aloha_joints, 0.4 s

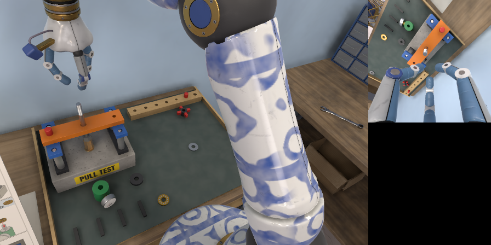R joints -16 29 7 72 -2 78 12, 548 186 1074, 0 3 -100, 98 18 0, 27, tips 0 -22 146, 19 11 147, -18 11 147. Torso joints 516. Base. Camera 42 229 1453, 56 -40 -73, -47 -88 11
[-0.271, 0.508, 0.126, 1.261, -0.038, 1.365, 0.205, 0.19, 0.000, -0.022, 0.146, 0.019, 0.011, 0.147, -0.018, 0.011, 0.147, 0.516, 0.000, 0.000, 0.000]

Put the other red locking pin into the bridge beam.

[-0.109, 0.514, 0.092, 1.215, -0.029, 1.411, 0.008, 0.19, 0.000, -0.022, 0.146, 0.019, 0.011, 0.147, -0.019, 0.011, 0.147, 0.516, 0.000, 0.000, 0.000]
